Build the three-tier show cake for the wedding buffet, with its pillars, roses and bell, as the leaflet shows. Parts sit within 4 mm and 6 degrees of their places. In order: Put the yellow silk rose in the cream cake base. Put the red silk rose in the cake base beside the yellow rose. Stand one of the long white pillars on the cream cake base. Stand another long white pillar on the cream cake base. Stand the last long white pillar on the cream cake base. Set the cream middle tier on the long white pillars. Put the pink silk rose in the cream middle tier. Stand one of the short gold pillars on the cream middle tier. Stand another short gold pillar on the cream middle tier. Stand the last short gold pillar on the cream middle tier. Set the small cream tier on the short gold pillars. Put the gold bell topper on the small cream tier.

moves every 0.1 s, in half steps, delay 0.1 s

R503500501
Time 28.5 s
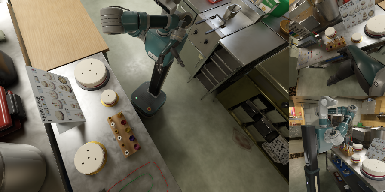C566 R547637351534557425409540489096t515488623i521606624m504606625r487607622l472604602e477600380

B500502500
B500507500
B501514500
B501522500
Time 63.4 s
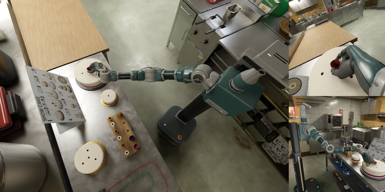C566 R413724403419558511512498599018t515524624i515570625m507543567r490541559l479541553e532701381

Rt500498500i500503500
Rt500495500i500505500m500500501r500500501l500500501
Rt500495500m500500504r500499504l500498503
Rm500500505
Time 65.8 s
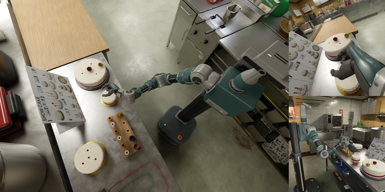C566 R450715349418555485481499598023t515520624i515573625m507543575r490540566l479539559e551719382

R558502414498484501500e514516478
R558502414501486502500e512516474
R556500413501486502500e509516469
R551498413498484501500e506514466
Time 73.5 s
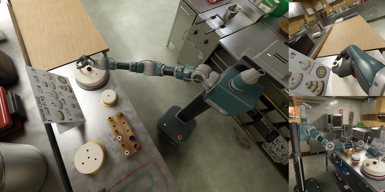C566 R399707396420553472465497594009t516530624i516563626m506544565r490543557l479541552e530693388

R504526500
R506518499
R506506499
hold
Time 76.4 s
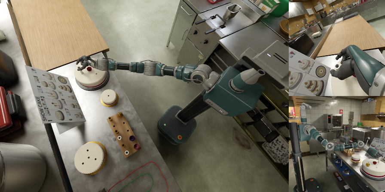C566 R400703395420553472465497594023t515520624i516573626m506543574r490541564l479538558e531693391

R538464468500494500500r500499501l500501501
R547480451500492500500
R556490431500492500500
R562500417500490500500e530536501
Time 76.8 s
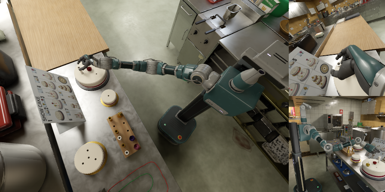C566 R409697387422553469461497592023t515520624i516573626m506543574r490540566l479539559e536698394

R563504410500490500500e529534500
R562508408498490501500e526534494
R562512408498488501500e523534489
R561514406499488498500e523532487
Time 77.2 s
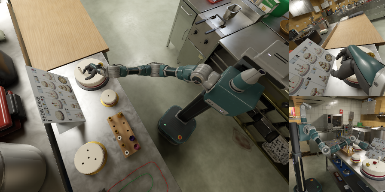C566 R423698367424553463455497589023t515520624i516573626m506543574r490540566l479539560e542706393

R561514406499490498500e519530484
R561514406500490500500e515528481
R562514408500488500500e515528480
R562514408500488500500e513526476
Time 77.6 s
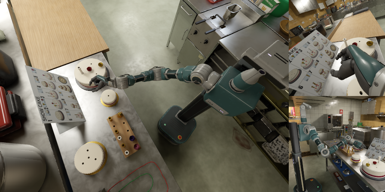C566 R436701346427553457448498585023t515520624i516573626m506543574r490540566l479539560e546712389

R560514409500490500500e511524472
R559512407498490501500e509522469
R559512407497488499500e509522467
R562512408499488498500e508520465
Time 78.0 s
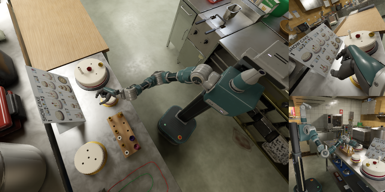C566 R449704326431553451442498581023t515520624i516573626m506543574r490540566l479539560e548718382

R562512408500490500500e508520461
R562514408500490500500e509520458
R560514409500488500500e509520454
R560512409500488500500e510520451
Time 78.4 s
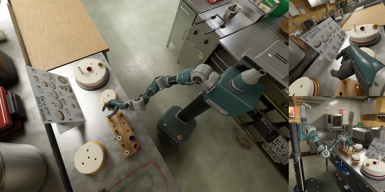C566 R462707306435553446436499576023t515520624i516573626m506543574r490540566l479539560e550722372

R560512409500490500500e511518448
R559512411497490499500e511516448
R556512418497490499500e512514452
R545510432500492500500e511510459
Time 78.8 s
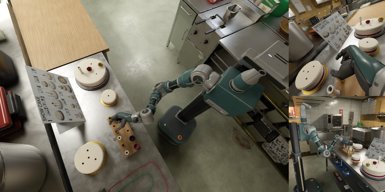C566 R475710286439553441430500571023t515520624i516573626m506543574r490540566l479539560e553726360

R534506450500494500500e508506470
R522504472500496500500
R510500489
hold
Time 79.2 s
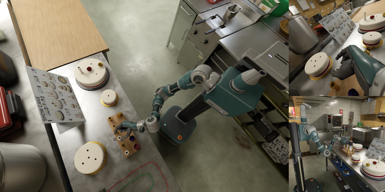C566 R481712277441553439427499569023t515520624i516573626m506543574r490540566l479539560e554727356

hold
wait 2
R503500501
hold
hold
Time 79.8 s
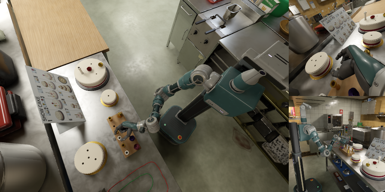C566 R481712276442553438427499569023t515520624i516573626m506543574r490540566l479539560e554727356

hold
R503514501
R503530501
R502536499
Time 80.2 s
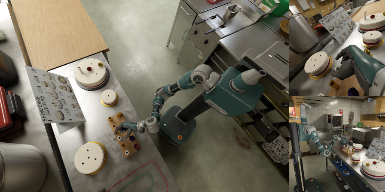C566 R481715276442553439427499569023t515520624i516573626m506543574r490540566l479539560e556728357

R502534499
R504528500
R504518500
R503508501e497498508
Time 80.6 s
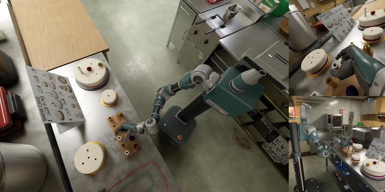C566 R481721276442553438427499569023t515520624i516573626m506543574r490540566l479539560e558729358

hold
hold
Rt500503500i500496500
Rt500505500i500494500
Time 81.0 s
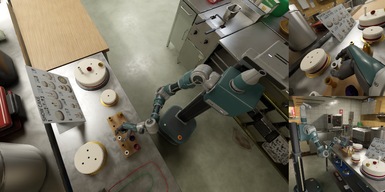C566 R481722276442553438427499569023t515520624i516573626m506543574r490540566l479539560e558729359

hold
Rt500504500i500494499
Rt500504500i500494500
Rt500504500i500494500
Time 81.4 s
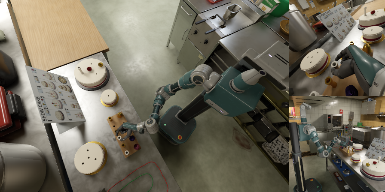C566 R481722276442553438427499569014t515526624i516566625m506543574r490540566l479539560e558729359

Rt500504500
Rt500504500i500494500
Rt499500500i500497500
Rt500505499i501493498m500500499l500500499
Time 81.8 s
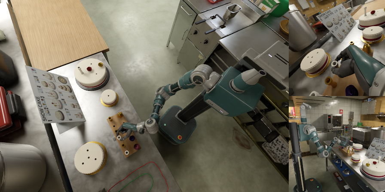C566 R481722276442553438427499569010t515528625i516562626m506543574r490540566l479539560e558729359

Rt501511497i502489496m500500497r500500497l500500497
Rt501516496i502487495l501500497
R503496501m500500497r500500497
R503478501t502516495i502486495m500500497r500500497l501501498
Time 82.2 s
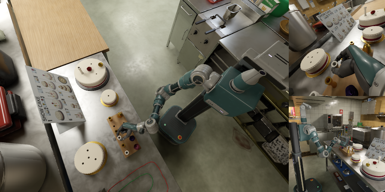C566 R481722276442553438427499569008t515529624i516560625m506544571r491540563l479539557e558729359

R503456501m500500497l501500498
R503434501m500500497r500500497l500500498
R504420505500502500500t501515496m500500497r500500497l500500498e470484479
R508416516500504500500e468482480
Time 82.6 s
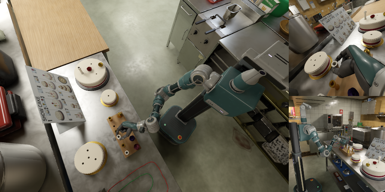C566 R481711277441553439427500569008t515529624i516560625m506544568r491540560l479540555e555728356

R506418530500508500500m500500497r499501498l500501498e472482483
R499430545500510500500e475484494
R491446555500512500500m500500497r499501498l500501498e480486510
R480464574500514500500e486490531
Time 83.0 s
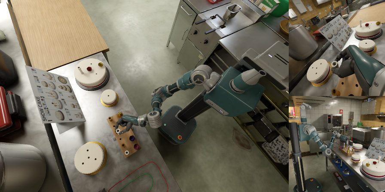C566 R481695284438553442432500573008t515529624i516560625m506544565r490540558l479541552e549724353

R471476592501514502500e492492548
R466490601501516502500m500501499r500502499l500501499e497496559
R464496600500516500500e503494561
R461502599500514500500e509494560
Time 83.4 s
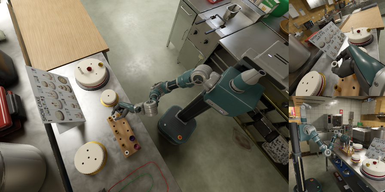C566 R473691305432553450440499580008t515529624i516560625m506544563r490542556l478542551e547722362

R461504599500514500500e513496560
R461506599500514500500e515496555
R459506600501514502500e515494550
R459508600501514502500e516496548
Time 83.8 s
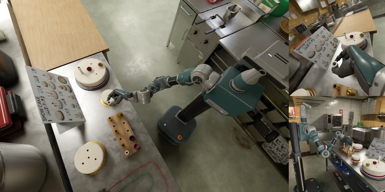C566 R462693329427553458450499586008t515529624i516560625m506545563r490542556l478542551e551721378

R461506599500514500500e514494542
R461506599500514500500e513492536
R461506599501516502500e511492532
R461506599501516502500t503516496r500501500e507492528
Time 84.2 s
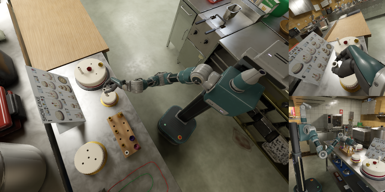C566 R453695352423553466459499591008t515529624i516560625m506545563r490542556l478542551e553719386

R459506600500514500500e503490525
R457504599500514500500e497486521
R456502597501514502500e492484520
R455500595501514502500e485482516
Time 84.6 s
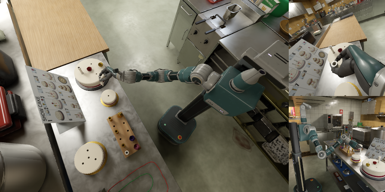C566 R444696371420553473467499594008t516529625i516560625m506545563r490543556l478542551e553717390

R453500596500514500500e480478514
R450496595500514500500e475472512
R449494591501516502500e469466510
R446492590501516502500e462462509
